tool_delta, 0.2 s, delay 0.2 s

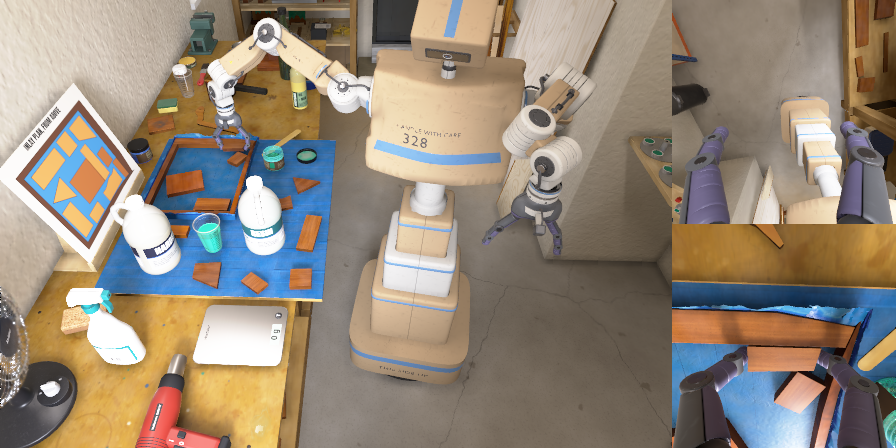R -399 1021 1383, 0 100 0, 100 0 -6, 71, tips 0 -46 146, 0 42 146. L 384 772 669, 0 100 0, -98 0 22, 126, tips 0 75 146, 0 -74 147. Base. Camera 1056, -2 72 69, 100 3 0

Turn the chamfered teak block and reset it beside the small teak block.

R501500504500500500486t500505500i500494500 L500500500500500500500
